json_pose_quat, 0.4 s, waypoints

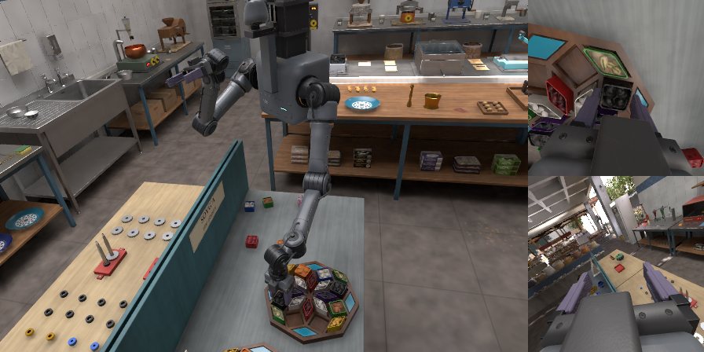R 502 -1 775, 95 30 -8, 27 -93 -26, 94. L 485 485 57, 0 0 -100, 31 -95 0, 55. Base. Camera 954 1166 1143, -46 -70 -55, -80 59 -8
{"right": {"position": [0.502, -0.001, 0.775], "rotation": [0.192, -0.734, -0.015, -0.651], "gripper": 0.094}, "left": {"position": [0.485, 0.485, 0.057], "rotation": [0.000, -0.987, -0.158, 0.001], "gripper": 0.055}, "base": [0.000, 0.000, 0.000]}

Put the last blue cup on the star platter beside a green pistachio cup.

{"left": {"position": [0.475, 0.464, 0.075], "rotation": [0.000, -0.990, -0.141, 0.000], "gripper": 0.065}}
